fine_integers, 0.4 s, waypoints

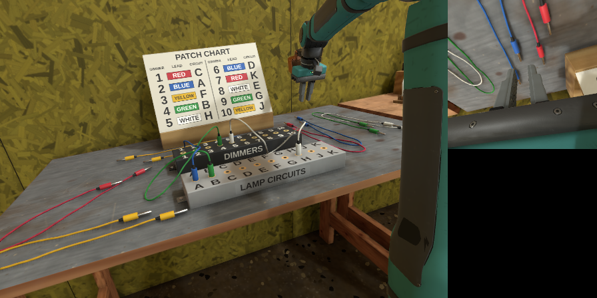R 649 -389 120, 24 -9 -97, 33 94 0, 18. Camera 4 355 312, 81 -46 -36, -53 -84 -11
64870,-38868,11963,4884,28410,-646,1771

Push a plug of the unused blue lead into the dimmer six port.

64793,-40439,8059,3994,27565,-764,1772
